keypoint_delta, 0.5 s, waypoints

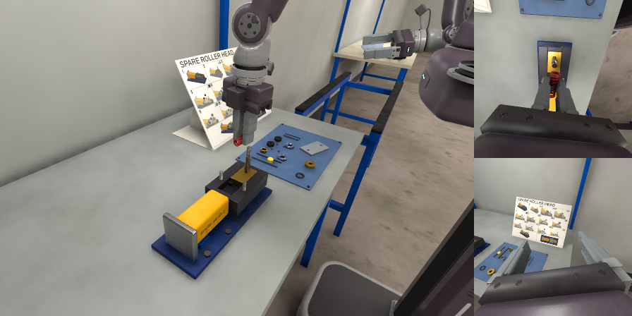R 433 130 902, -92 22 32, 26 -25 93, 94. L 30 270 507, 0 100 1, 75 1 -66, 17. Base. Camera 448, 3 54 84, 100 -6 0

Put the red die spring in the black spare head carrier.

R499500500501500500501500500 L477566464489499511510500485 B500500500
